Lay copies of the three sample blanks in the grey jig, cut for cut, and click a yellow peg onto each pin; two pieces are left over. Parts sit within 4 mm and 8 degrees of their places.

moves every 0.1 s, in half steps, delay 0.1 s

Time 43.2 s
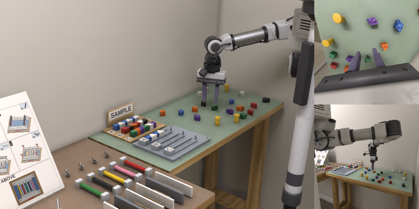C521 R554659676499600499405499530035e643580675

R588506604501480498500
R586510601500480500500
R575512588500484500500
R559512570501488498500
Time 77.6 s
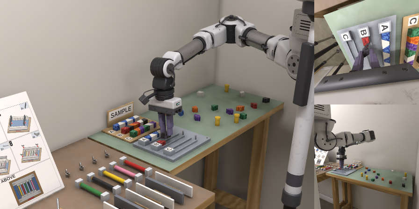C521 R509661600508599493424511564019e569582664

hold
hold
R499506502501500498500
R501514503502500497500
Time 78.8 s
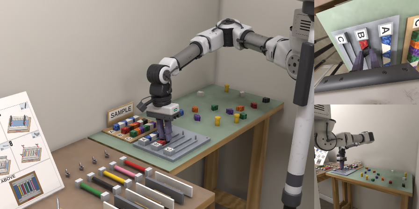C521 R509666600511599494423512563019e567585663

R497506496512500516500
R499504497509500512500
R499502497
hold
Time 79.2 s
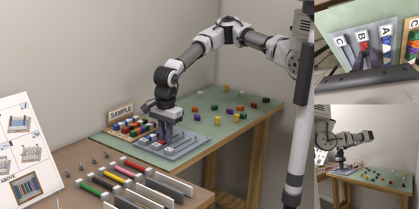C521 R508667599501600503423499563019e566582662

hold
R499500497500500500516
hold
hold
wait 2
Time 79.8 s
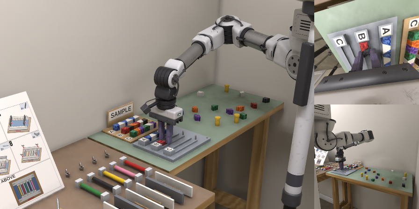C521 R508667599501600503423499564028e566582662

hold
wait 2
R500494500
R500488500
R504478505
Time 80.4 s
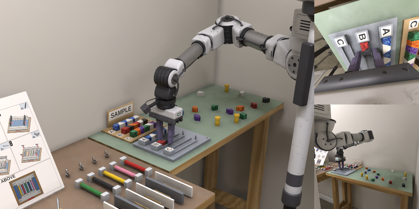C521 R508666599501600503423499563035e566582662

R509474512
R524472527500502500500
R542474544
R560480568500502500500
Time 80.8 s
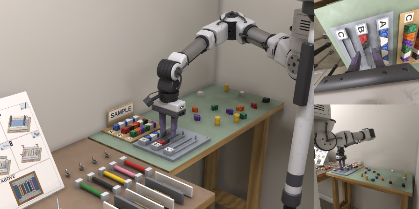C521 R512661603501600503423499564035e570579664

R576488586500502500500
R588494597498504499500
R593498600498504499500
R593500600498504499500
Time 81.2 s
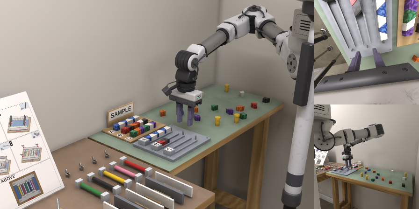C521 R528658621501600502425499566035e592574673

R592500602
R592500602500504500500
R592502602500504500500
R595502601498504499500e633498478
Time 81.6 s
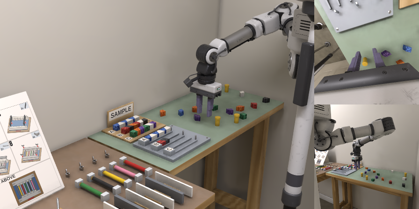C521 R548658643500600501426499568035e623571676

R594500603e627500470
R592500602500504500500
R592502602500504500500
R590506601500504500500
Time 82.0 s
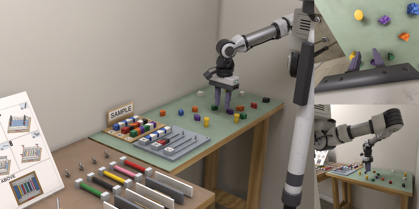C521 R567659664500600500428499569035e650571670

R588510597
R577512584501502498500
R561512566501504498500
R540512543
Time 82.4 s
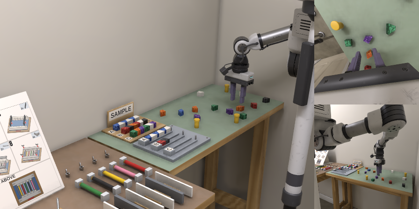C521 R583660682500600500429500571035e666571662

R523512524
R509506512500500500500
R503502504
R500502500
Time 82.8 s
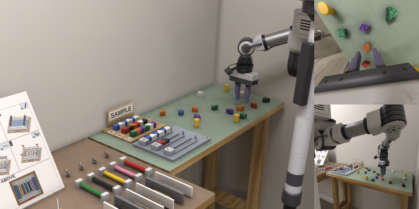C521 R589662689500600500430500571035e670573660

R500502500
hold
hold
R500510500
R498522499
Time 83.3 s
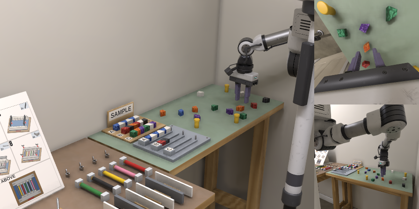C521 R589663689500600500430500571035e670573660

R498532499500502500500
R497534501500502500479
R500526500
R500514500
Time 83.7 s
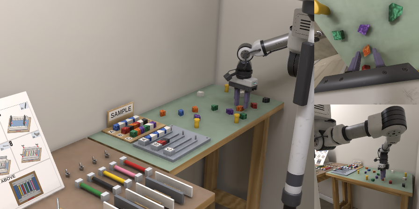C521 R589669688500600500431500572035e669576662

hold
hold
hold
hold
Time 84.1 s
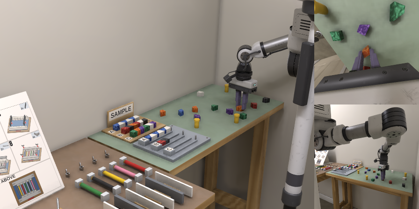C521 R589670689500600500431500572019e668577662

hold
R500500500500500500494
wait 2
R500492500
R500480500
R497468496
R491458491
R477456476
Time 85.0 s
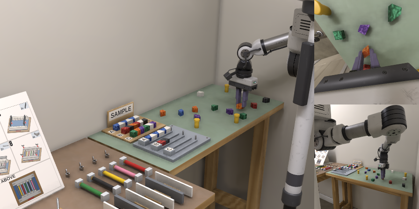C521 R588667688500600500431500572019e669575661

R460458457498498499500
R442470436497496496500
R428482419
R418492409498496499500
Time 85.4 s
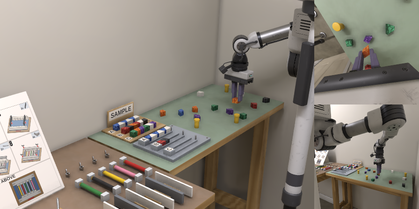C521 R581658680501600499430501571019e664570663

R413498406497496498500
R412500403497496498500
R412500403497496498500
R412500403497496498500
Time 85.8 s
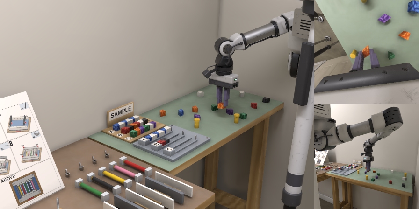C521 R563657660503600498428504569019e646569671

R412500403
R412500403498496499500
R412500403497496498500
R412502403497496498500
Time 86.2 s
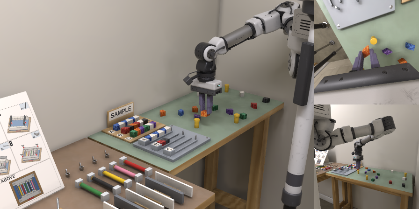C521 R544657639505600497426506567019e620571676

R414502404497496498500
R415504407
R416506408498498499500
R428510419498496499500
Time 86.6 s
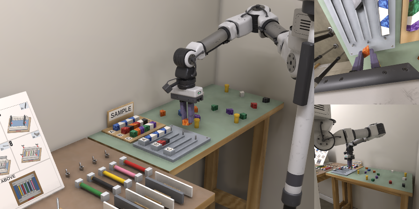C521 R526658619507600495425509565019e592574673

R442512436497496501500
R462512458
R479510477
R490506492500500500500
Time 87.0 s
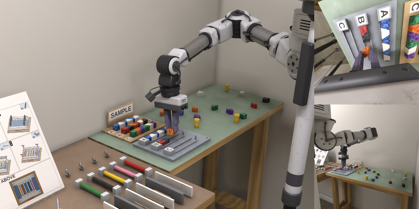C521 R514660604508599494424510564019e574578667

R497502498
hold
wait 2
R500508500501500498500
R499514502501500494500
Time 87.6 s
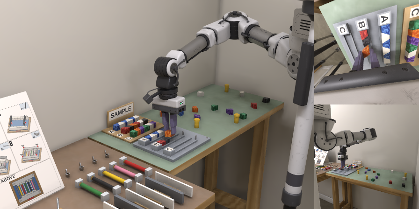C521 R513661603508599494424510564019e573578666

R499518502499500493500
R499518502498500495500
R500516500
R497512501501500498500
